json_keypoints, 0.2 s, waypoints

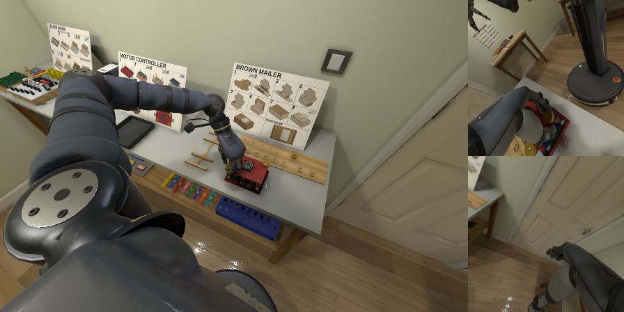R 357 -451 331, 0 0 -100, 100 0 0, 96, tips 15 -12 123, 21 106 124, 4 106 125, -13 107 122, -28 104 102. L 408 307 92, 0 3 -100, 25 97 3, 31, tips 15 -24 124, 24 -69 126, 7 -70 125, -10 -41 65, -22 -40 59. Base. Head 38 50. Camera 110 48 623, 50 40 -77, 62 -78 0
{"right": {"points": [357.5, -451.6, 451.5, 299.4, -451.5, 331.5, 415.4, -451.5, 331.5], "thumb": [14.9, -12.0, 123.1], "index": [21.1, 105.6, 124.2], "middle": [3.9, 106.2, 125.3], "ring": [-12.6, 106.7, 121.6], "little": [-28.2, 104.4, 102.2]}, "left": {"points": [407.3, 303.3, 211.9, 413.8, 331.3, 92.7, 401.2, 282.5, 91.2], "thumb": [15.2, -24.0, 124.3], "index": [23.9, -69.4, 125.7], "middle": [6.5, -69.6, 125.1], "ring": [-10.2, -40.6, 65.1], "little": [-21.9, -39.8, 58.5]}, "base": [0.0, 0.0, 0.000], "head": [0.670, 0.880]}

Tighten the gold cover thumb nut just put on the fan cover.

{"right": {"points": [357.5, -451.9, 451.0, 299.5, -451.8, 331.0, 415.5, -451.8, 331.0]}, "left": {"points": [407.4, 302.2, 212.7, 401.6, 331.3, 93.7, 411.8, 281.4, 91.9], "thumb": [15.3, -23.8, 124.3], "index": [23.7, -70.1, 125.7], "middle": [6.5, -70.4, 125.1], "ring": [-10.2, -40.6, 66.5], "little": [-21.6, -39.9, 58.8]}, "head": [0.667, 0.880]}
